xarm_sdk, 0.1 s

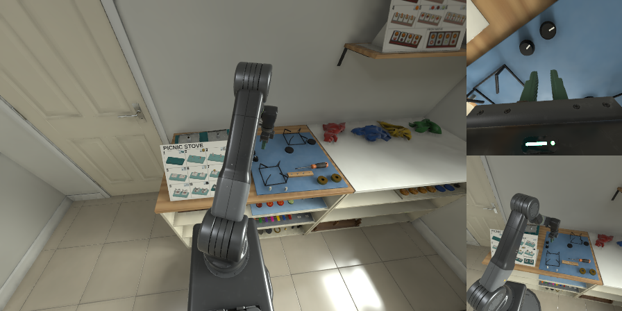R 594 -272 112, 0 0 -100, 89 -45 0, 20. Base. Head -6 46. Camera -87 -10 759, 69 -7 -72, -11 -99 0
arm.set_servo_cartesian([594.5, -272.3, 111.8, 179.8, -0.2, 63.4])
arm.set_gripper_position(157)
base.move(0.0, 0.0, 0.0)
head.move(-6.2, 45.9)

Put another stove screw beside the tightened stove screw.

arm.set_servo_cartesian([559.6, -315.6, 108.9, 179.9, -0.2, 71.9])
